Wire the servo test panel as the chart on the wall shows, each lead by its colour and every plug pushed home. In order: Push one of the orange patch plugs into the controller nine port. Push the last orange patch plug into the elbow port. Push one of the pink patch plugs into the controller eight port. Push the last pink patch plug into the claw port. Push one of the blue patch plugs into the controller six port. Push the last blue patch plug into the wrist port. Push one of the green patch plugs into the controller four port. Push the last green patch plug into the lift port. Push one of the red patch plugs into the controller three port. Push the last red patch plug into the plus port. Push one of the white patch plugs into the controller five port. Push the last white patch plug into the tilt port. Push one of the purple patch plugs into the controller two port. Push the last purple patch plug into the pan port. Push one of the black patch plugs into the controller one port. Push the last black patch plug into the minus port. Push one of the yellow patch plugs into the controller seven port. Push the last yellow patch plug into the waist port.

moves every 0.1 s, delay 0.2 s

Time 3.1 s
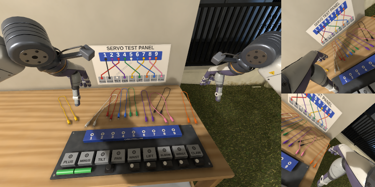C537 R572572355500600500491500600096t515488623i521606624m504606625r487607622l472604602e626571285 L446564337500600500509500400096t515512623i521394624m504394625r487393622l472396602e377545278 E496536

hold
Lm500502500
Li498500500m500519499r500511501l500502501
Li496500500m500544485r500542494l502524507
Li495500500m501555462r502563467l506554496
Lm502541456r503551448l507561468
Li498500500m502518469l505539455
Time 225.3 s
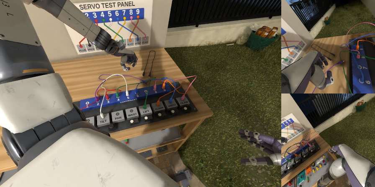C551 R588605281423553535549515586096t515488623i521606624m504606625r487607622l472604602e617586160 L485603379519597485437500422010t518471607i518435608m506456574r490460566l479461560e428497325 E540550

hold
hold
L509503496498501498500
L521508492496503496500
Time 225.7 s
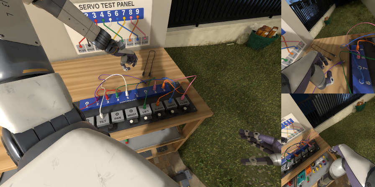C551 R587605281423553535549515586096t515488623i521606624m504606625r487607622l472604602e616586160 L485603379519597485437500422010t518471607i518435608m506456574r490460566l479461560e427497324 E540550

L530517492494505494500
L532526495493506493500
L529536501492506491500
L524541507492506491500
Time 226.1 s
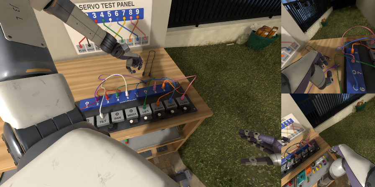C551 R587605281423553535549515586096t515488623i521606624m504606625r487607622l472604602e616586160 L496610376525594476432499426010t518471607i518435608m506456574r490460566l479461560e429504332 E540550

L517539510494504493500
L512532510497502496500
L508523508
L504515505500500499500
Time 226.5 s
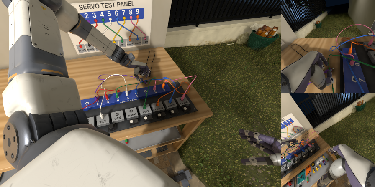C551 R587605281423553535549515586096t515488623i521606624m504606625r487607622l472604602e616586160 L505626380532588466428500431010t518471607i518435608m506456574r490460566l479461560e432522343 E540550

L500508502
L498505498
L497506497
L498509498
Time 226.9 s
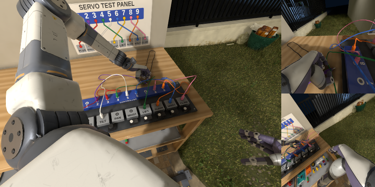C551 R587605281423553535549515586096t515488623i521606624m504606625r487607622l472604602e616586160 L505630380533588466428500431010t518471607i518435608m506456574r490460566l479461560e432527345 E540550

L500510500
L501509502
L501507502t499501500
hold
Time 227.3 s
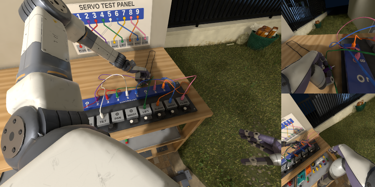C551 R587605281423553535549515586096t515488623i521606624m504606625r487607622l472604602e616586160 L505633380533588466428500431008t519470606i518437607m506456574r490460566l479461560e432529346 E540550

Li499498501
Lt498501501
hold
hold
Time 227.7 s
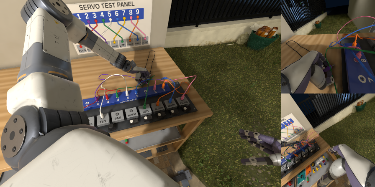C551 R587605281423553535549515586096t515488623i521606624m504606625r487607622l472604602e616586160 L505633381533588466428500431009t518471606i518436607m506456574r490460566l479461560e432530346 E540550

Li499497502
Lt497502502
hold
Li499497502
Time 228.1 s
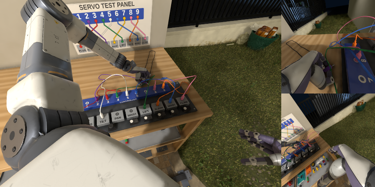C551 R587605281423553535549515586096t515488623i521606624m504606625r487607622l472604602e616586160 L505633381533588466428500431010t518471606i518436608m506456574r490460566l479461560e432530346 E540550

hold
L499502500500496500500
L499500500500489500500
L498501500500488500500
L498504500t499501501
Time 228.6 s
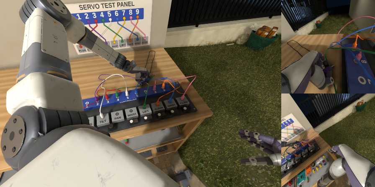C551 R587605281423553535549515586096t515488623i521606624m504606625r487607622l472604602e616586160 L505632380536588469435500424012t516471607i517434609m506456574r490460566l479461560e429530345 E540550

L499505500
Li500500499
Lt500501501
Li500501500
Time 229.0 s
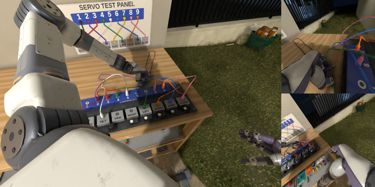C551 R587605281423553535549515586096t515488623i521606624m504606625r487607622l472604602e616586161 L505633381537588471437501423012t516471606i517434609m506456574r490460566l479461560e426532345 E540550

Lt500500501i500501499
Lt501497499i501504498m500500499r500500498l500500499
L500503500500499500500t501495499i501505498m500500497r500500497l500500497
L501500501500498500500t500496499r500500497
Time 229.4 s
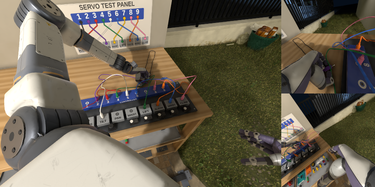C551 R587605281423553535549515586096t515488623i521606624m504606625r487607622l472604602e616586160 L505633381537588470437500422010t517471606i518435607m506456574r490460566l479461560e427532345 E540550

L501498501500498500500t499502501i499498501m500500501r500500501l500500501
L500501501500498500500l500500502
L500504500
L500504500t500502501m500500501
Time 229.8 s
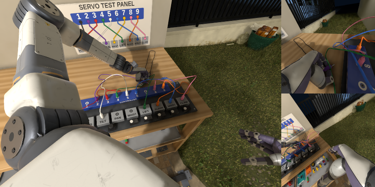C551 R587605281423553535549515586096t515488623i521606624m504606625r487607622l472604602e616586160 L505633381537588471439500421009t517470606i518436607m506456573r490460565l479461559e425532344 E540550

hold
Lt499502502i500500501
hold
Li500499501m500500501
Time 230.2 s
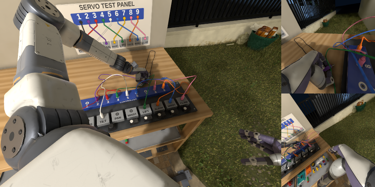C551 R587605281423553535549515586096t515488623i521606624m504606625r487607622l472604602e616586160 L505633381538588472439500421010t518471606i518436607m506456574r490460566l479461559e425532344 E540550

L500503500500499500500
L500500501500496500500
L500499501500495500500
L501502501500496500500
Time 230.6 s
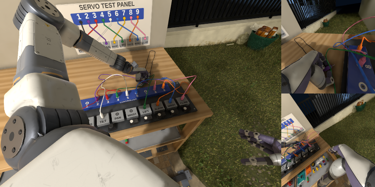C551 R587605281423553535549515586096t515488623i521606624m504606625r487607622l472604602e616586160 L505633381538588473442500419011t517472607i518435608m506456575r490460566l479461559e424533344 E540550

L500504500
L500505500t499500501
hold
Lt499500501
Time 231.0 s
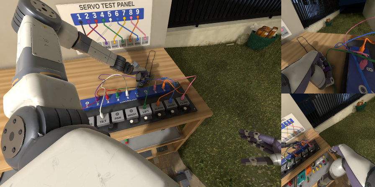C551 R587605281423553535549515586096t515488623i521606624m504606625r487607622l472604602e616586161 L505633382539588474444500417011t518472606i518435608m506456575r490460566l479461559e423534344 E540550

Li500501500
hold
Lt499495501i500505500
Lt500495500
Li501505500
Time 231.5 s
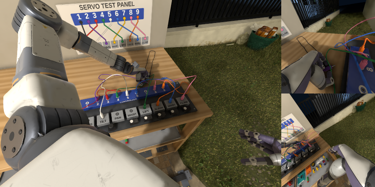C551 R587605281423553535549515586096t515488623i521606624m504606625r487607622l472604602e616586161 L505633382539588474444500417011t518472606i518436608m506456575r490460566l479461559e423534344 E540550

Li501505500
Lt499497500i500505500
Lt499497500i499499500
Lt499498499i500503499m500500499
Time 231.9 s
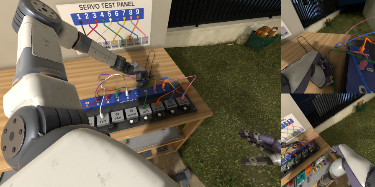C551 R587605281423553535549515586096t515488623i521606624m504606625r487607622l472604602e616586160 L506633382539588474444500417004t518468606i519442608m506456575r490460566l479461559e423534344 E540550

Lt500492497i501508496m500500497r500499498l500500498
Lt501488494i503513493r500500497
Lt501487494i503513493m500500497l501500497
L499502500m500500497r500500497
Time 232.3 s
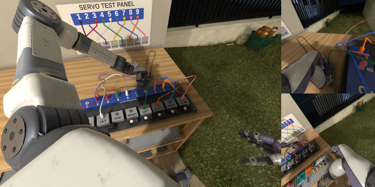C551 R587605281423553535549515586096t515488623i521606624m504606625r487607622l472604602e616586160 L506633382539588474444501417001t518466605i519444607m507456572r490460564l479461558e423535344 E540550

L499498500t501487494m500500497r500500497l501499498
L497494501i503513493m500500497r500500497l500500498
L492491505501502500500t501489495i502511494m500500497r500500497l500500498
L486490509504504499500t500493497i501508496m500500497l500500498
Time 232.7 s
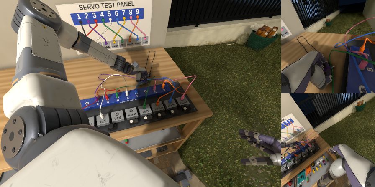C551 R587605281423553535549515586096t515488623i521606624m504606625r487607622l472604602e616586160 L505632381539588474444500417000t518466606i519444607m507456569r490460561l479460555e423533343 E540550

L485488510510509499500t500494498i501507497m500500497r500499497l500499498
L486485509514514498500m500500497l500499498
L490481507517518498500t501494497l500499498
L494477504519519498500m500499498r499499499
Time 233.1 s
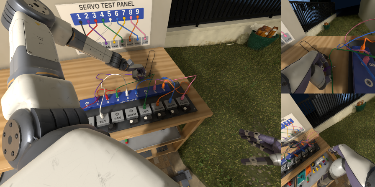C551 R587605281423553535549515586096t515488623i521606624m504606625r487607622l472604602e616586160 L499626386537591482432514428001t517466606i518444608m507456564r491459557l479459552e419531340 E540550

L498475500520519497500
L500475495519519497500
L501476490519519498500r500498499l500499500
L502478486520519498500
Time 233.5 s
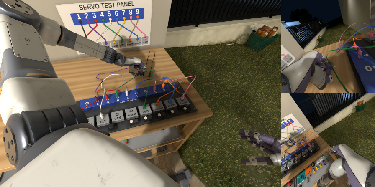C551 R587605281423553535549515586096t515488623i521606624m504606625r487607622l472604602e616586160 L498617386537593497418531452002t517466606i518444608m507455563r490459557l478459551e411531335 E540550

L502481482519519497500
L502483480519519497500
L502484479519519497500
L503486479518518498500
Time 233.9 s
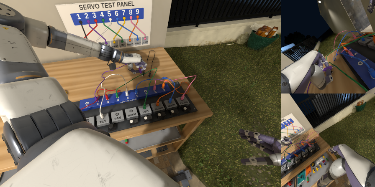C551 R587605281423553535549515586096t515488623i521606624m504606625r487607622l472604602e616586160 L499608380541590513410542487002t517466606i518444608m507455563r490457556l478458551e404532330 E540550

L503489481516516498500
L502492485513513498500
L501496491507507499500
L500499497
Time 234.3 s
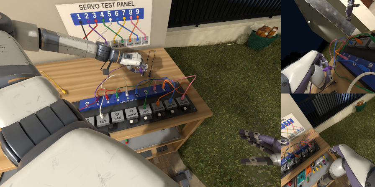C551 R587605281423553535549515586096t515488623i521606624m504606625r487607622l472604602e616586160 L500603373547585524412544518002t517466606i518444608m507455563r490457556l478458551e399534326 E540550

hold
hold
hold
L493493488505506499500
L485486474511511498500
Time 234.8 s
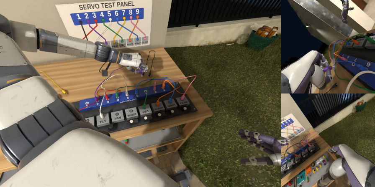C551 R587605281423553535549515586096t515488623i521606624m504606625r487607622l472604602e616586160 L500603372548584524412544520002t517466606i518444608m507455563r490457556l478458551e399533325 E540550

L478484461516516498500
L473488452519519498500t501492496i502509495
L470493447521520497500t501491495i502510494
L469497445521521497500t501489495i502511494
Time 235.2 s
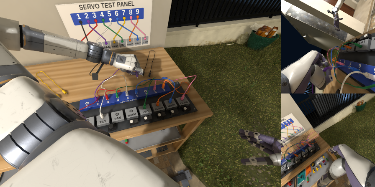C551 R587605281423553535549515586096t515488623i521606624m504606625r487607622l472604602e616586160 L493597357555577531420538547002t517466606i519444608m507455563r490457556l478458551e394525315 E540550

L470500445521521497500t501488494i502512493
L470504446521522498500t502487493i503513492
L472514450521521498500t502486492i503514491
L475525456520520498500
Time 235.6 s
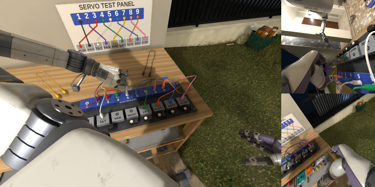C551 R587605281423553535549515586096t515488623i521606624m504606625r487607622l472604602e616586160 L479597332570563535443518580001t517466606i520444608m507455563r490457556l478458551e389516298 E540550

L483533471515516498500i503513492
L490537485509511499500
L496535494504506500500
L499526498501502501500
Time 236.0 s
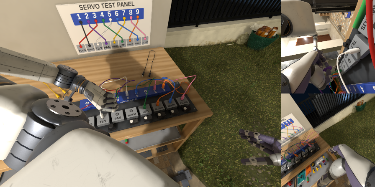C551 R587605281423553535549515586096t515488623i521606624m504606625r487607622l472604602e616586160 L474608321578554533459503591001t517466606i519444608m507455563r490457556l478458551e387520297 E540550

L500516499
L500508499t501489495i502511494
L499504500t501493497i501507497l500500499
L499502500
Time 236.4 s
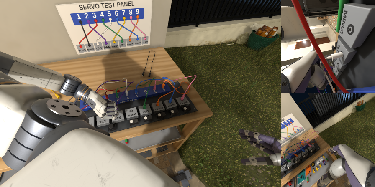C551 R587605281423553535549515586096t515488623i521606624m504606625r487607622l472604602e616586160 L474616321578554532461502592001t517466606i519444608m507455563r490457556l478458551e386524301 E540550

hold
hold
hold
L502500499499500500500
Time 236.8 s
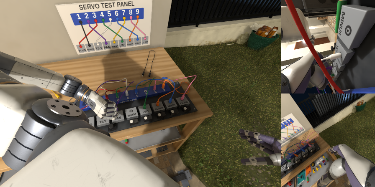C551 R587605281423553535549515586096t515488623i521606624m504606625r487607622l472604602e616586160 L474616321578554532461502592002t517466607i518444609m507455563r490457556l478458550e386525302 E540550

L504500499498500499500
L504500499498500499500
hold
L500499499
hold
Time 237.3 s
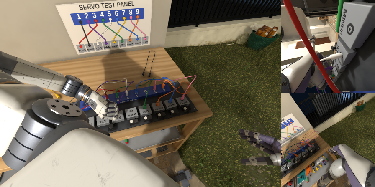C551 R587605281423553535549515586096t515488623i521606624m504606625r487607622l472604602e616586160 L475616320578554530461505592002t517466607i518444609m507455563r490457556l478458550e387526302 E540550

hold
hold
L499502500
L498504500499500499500
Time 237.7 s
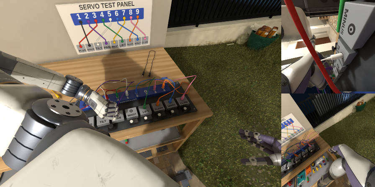C551 R587605281423553535549515586096t515488623i521606624m504606625r487607622l472604602e616586160 L475616320578554530461505592002t517466607i518444609m507455563r490457556l478458550e387525302 E540550

L498505500
L499505501
L500505500
L499505499
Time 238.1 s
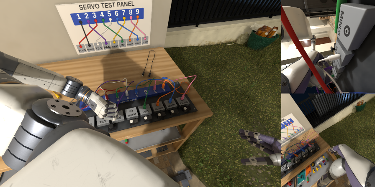C551 R587605281423553535549515586096t515488623i521606624m504606625r487607622l472604602e616586160 L474618320579554530461506592002t517466607i518444609m507455563r490457556l478458550e387527303 E540550

hold
L498501499t502492496i502509495l501500501
L498501499t502490495i502510494
L498502499t502489494i502511493
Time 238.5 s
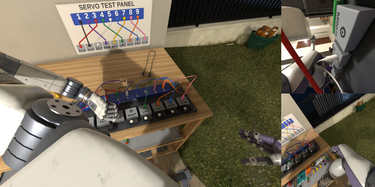C551 R587605281423553535549515586096t515488623i521606624m504606625r487607622l472604602e616586160 L474619320579554530461506592002t516466607i519444609m507455563r490457556l478458551e387527304 E540550

Lt503487494i503512493
Lt503486493i503513492
Lt503485492i503515491
hold
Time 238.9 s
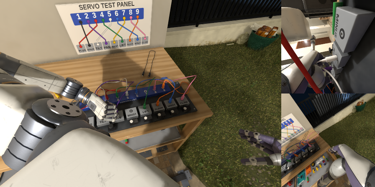C551 R587605281423553535549515586096t515488623i521606624m504606625r487607622l472604602e616586160 L473619320579554530461506592001t516466607i518444608m507455563r490457556l478458551e387527304 E540550

Lt504483490i504516489
L499502501t504481489i504518488
L498502502t504480488i504518487
L498503501
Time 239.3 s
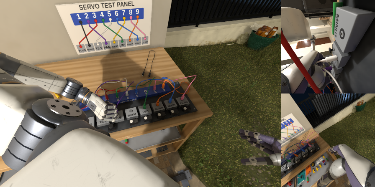C551 R587605281423553535549515586096t515488623i521606624m504606625r487607622l472604602e616586160 L473619320579554530461506592001t516466607i519444608m507455563r490457556l478458551e387527304 E540550

L498505501
L498506502
L498506502
L498507502
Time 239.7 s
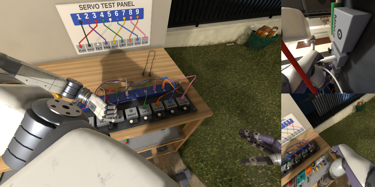C551 R587606281423553535549515586096t515488623i521606624m504606625r487607622l472604602e616586160 L473621320579554529462506592001t516465606i518444609m507455563r490457556l478458551e386528305 E540550

L498508502
L498509502
L498510502
L498508502
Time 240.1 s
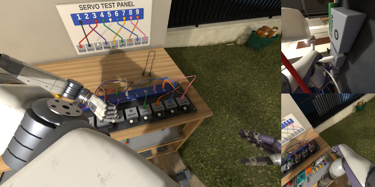C551 R587606281423553535549515586096t515488623i521606624m504606625r487607622l472604602e616586160 L473622320579554529462506592001t515465606i518444609m507455563r490457556l478458551e387529306 E540550

hold
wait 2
L499503501
L499500501
L499499501
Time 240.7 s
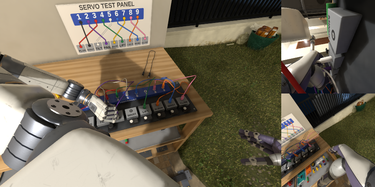C551 R587606281423553535549515586096t515488623i521606624m504606625r487607622l472604602e616586160 L473622320579554529462506592000t514465606i518444609m507455563r490457556l478458551e387530306 E540550

hold
hold
hold
Lt504483490i504517488m500500501r500500501
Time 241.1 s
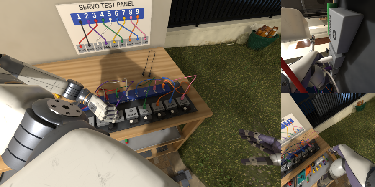C551 R587605281423553535549515586096t515488623i521606624m504606625r487607622l472604602e616586160 L473622320579554530461506592001t515465606i518444609m507455563r490457556l478458551e387529305 E540550

Lt504492496i502507494m500501505r500501502l500500502
Lt503502500i500495498m500501509r500501505l501503505
Lt502505500i499491499m499499508r500502505l501503507
Lt501506501i498491500m499500506
Lt501506501m500500502r500500502l500500504
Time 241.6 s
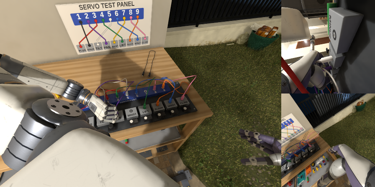C551 R587605281423553535549515586096t515488623i521606624m504606625r487607622l472604602e616586160 L473622320579554530461506592004t517467606i519440607m506456571r490458561l479461556e387529305 E540550

Lt500504500i499499500m500500501r500500502l500500502
Li500501500m500500501r500500502
L498499499r500500502
L493497497t500499500r500500502
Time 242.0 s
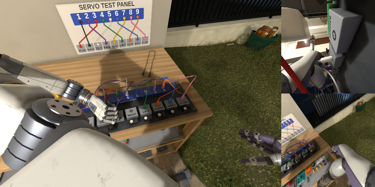C551 R587605281423553535549515586096t515488623i521606624m504606625r487607622l472604602e616586160 L473622320579554530461506592013t518473606i517435608m506456573r490459564l479461559e387529305 E540550

L492491497
L496483498r500501501
L500474499t500498500r500501501
L500465500
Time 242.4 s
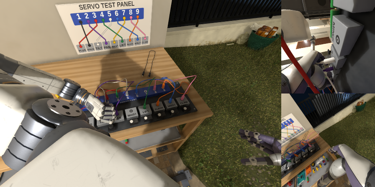C551 R587605281423553535549515586096t515488623i521606624m504606625r487607622l472604602e616586160 L471618319579554530461506592012t518472606i517435608m506456574r490459565l479461560e387525302 E540550

L500459500
L500457500
L500461500
L500470500
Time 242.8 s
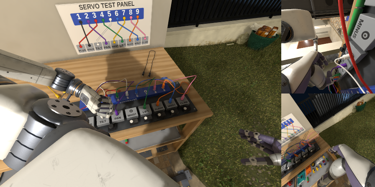C551 R587605281423553535549515586096t515488623i521606624m504606625r487607622l472604602e616586160 L470602319578554530461506592011t518471607i517435608m506456574r490460566l479461560e388513292 E540550

L500481500
L501491500
hold
L500500501500500500500
